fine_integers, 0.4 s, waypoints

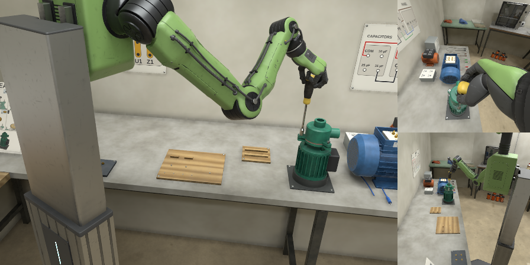R 605 -398 384, 42 15 -90, 16 -98 -9, 23, tips 15 27 124, 24 64 125, 6 66 124, -10 41 57. Base. Camera -530 -760 767, 72 52 -46, 60 -80 2
60461,-39777,38444,-29339,-2013,-6651,2264,1488,2689,12424,2407,6354,12492,618,6552,12369,-1001,4100,5736,0,0,0

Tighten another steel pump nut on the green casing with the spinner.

60621,-39657,38244,-28599,-936,-9677,855,1682,4630,11853,2274,5596,12262,593,5709,12149,-1000,4149,5684,0,-1,4
